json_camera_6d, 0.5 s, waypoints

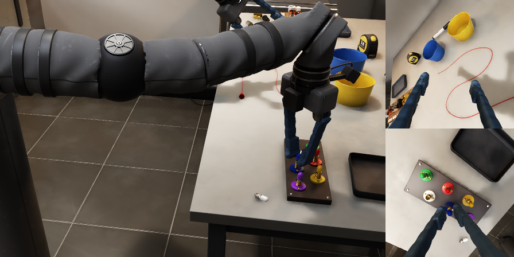R 209 51 867, 1 85 53, 54 44 -71, 16. L 210 -252 1190, 73 52 45, -52 84 -13, 90. Camera 547, 1 -85 -53
{"right": {"position": [0.209, 0.051, 0.867], "rotation": [0.840, -0.293, 0.457, 0.543, 0.441, -0.715], "gripper": 0.016}, "left": {"position": [0.210, -0.252, 1.190], "rotation": [0.447, 0.143, -0.883, -0.522, 0.843, -0.127], "gripper": 0.090}}

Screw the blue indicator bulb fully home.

{"right": {"position": [0.209, 0.051, 0.867], "rotation": [0.891, -0.247, 0.380, 0.453, 0.470, -0.758], "gripper": 0.000}, "left": {"position": [0.210, -0.252, 1.190], "rotation": [0.447, 0.143, -0.883, -0.522, 0.843, -0.127], "gripper": 0.090}}
